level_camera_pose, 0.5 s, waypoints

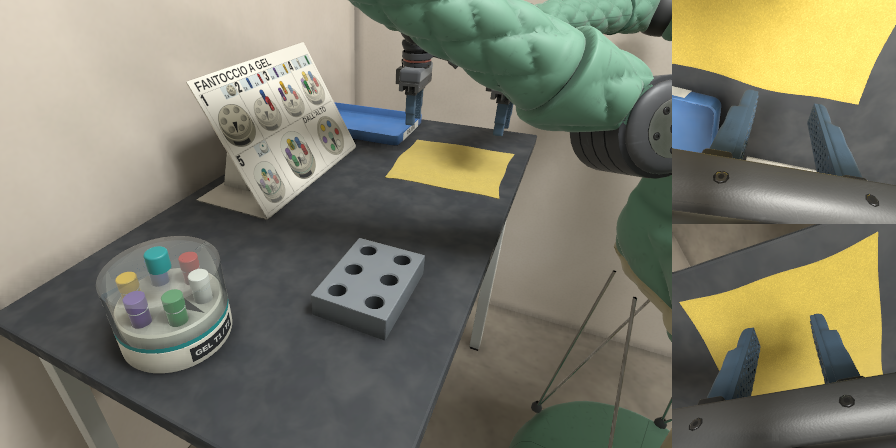R 365 356 965, 0 100 0, -52 0 -86, 44. L 179 357 1052, 0 100 0, -43 0 -90, 44. Base. Camera 474, -1 53 85, 100 3 0
R591589491500600500448500414044 L545589513500600500457500410044 B500500500

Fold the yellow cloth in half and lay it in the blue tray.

R592614494500600500450500414044 L546614517500600500459500409044
